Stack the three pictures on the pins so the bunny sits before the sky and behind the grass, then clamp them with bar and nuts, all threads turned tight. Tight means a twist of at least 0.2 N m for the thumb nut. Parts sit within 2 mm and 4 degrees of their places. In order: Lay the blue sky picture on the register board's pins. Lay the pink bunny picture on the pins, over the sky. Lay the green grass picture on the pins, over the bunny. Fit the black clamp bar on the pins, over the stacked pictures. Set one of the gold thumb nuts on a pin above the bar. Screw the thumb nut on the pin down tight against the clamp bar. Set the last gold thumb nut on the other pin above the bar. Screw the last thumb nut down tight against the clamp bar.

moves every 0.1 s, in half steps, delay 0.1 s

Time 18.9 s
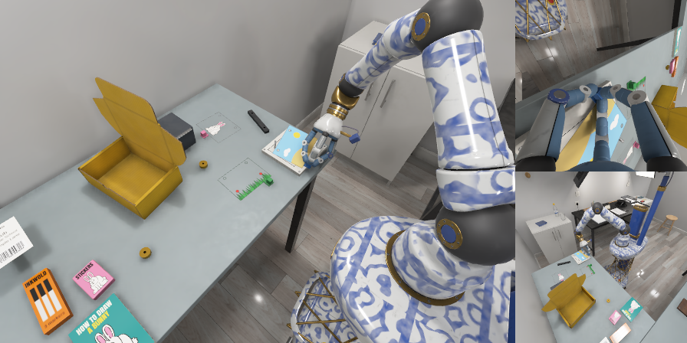C551 R540650383457572445412452505009t500485646i506504644m488509646e575543365

R500460500498502500500e510480485
R498456502492506499500
R491462505484512498500t500514493i490496494m516485489
R487470508478518499500t500516491i488495492m518484486
R483476508478520499500t500517490i486494490m520483484
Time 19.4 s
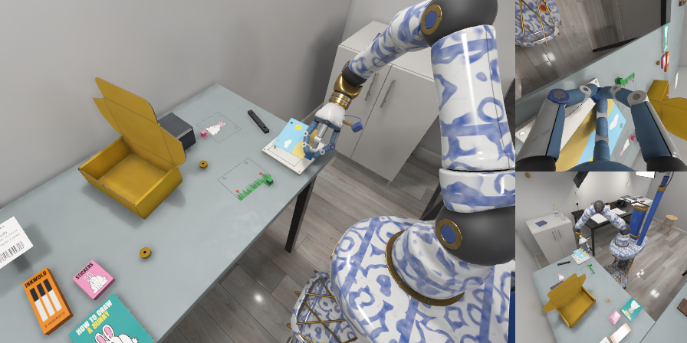C551 R539640383455568443412454514008t500485646i506504643m488508646e576540362

R482480510480520499500t500518490i485493490m521482483
R485486506484514500500
R489490504492508499500
hold
R498498502
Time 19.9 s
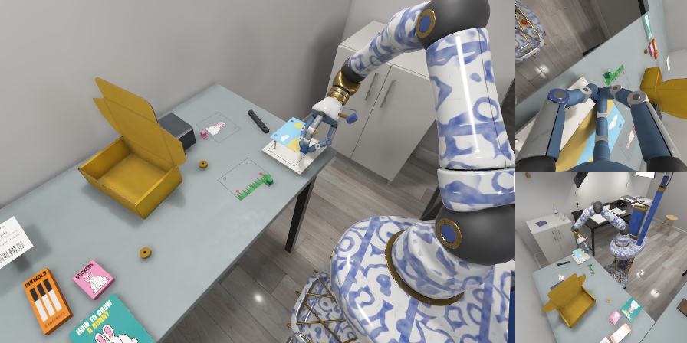C551 R535635385448561440415459531008t500485646i506504643m488508646e576542364

R500500502500500502500
hold
Rm520481483
R500500500500500500500
hold
